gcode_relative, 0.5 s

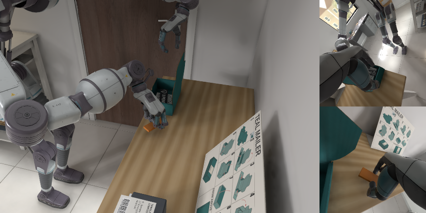R 710 -94 839, 2 -1 -100, 82 -57 2, 16, tips 24 32 133, 26 83 135, 9 55 81. L 677 335 1013, 13 -11 -98, 67 75 1, 56, tips 21 -20 153, 30 -96 155, 6 -97 155. Base. Camera 938 -922 1593, -19 77 -60, 97 25 2

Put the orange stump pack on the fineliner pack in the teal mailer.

T1 G91 G1 X-8.0 Y6.5 Z19.9 A0.0 B0.0 C7.2 S13.0
T2 G91 G1 X0.0 Y0.0 Z0.0 A0.0 B0.0 C0.0 S56.6
